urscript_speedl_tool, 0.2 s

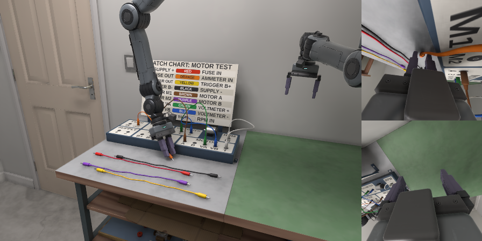R 510 232 979, -2 100 2, 86 2 -51, 94. L -43 467 878, 34 85 -41, 77 0 63, 22. Base. Camera 1353, 0 34 94, 100 -1 0

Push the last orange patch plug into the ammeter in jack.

speedl(in_tool([0.000, 0.000, 0.000, 0.00, 0.00, 0.00]), a=5) # right
rq_move(0) # right
speedl(in_tool([0.000, 0.000, 0.000, 0.00, 0.00, 0.00]), a=5) # left
rq_move(251) # left
set_base([0.000, 0.000, 0.00])
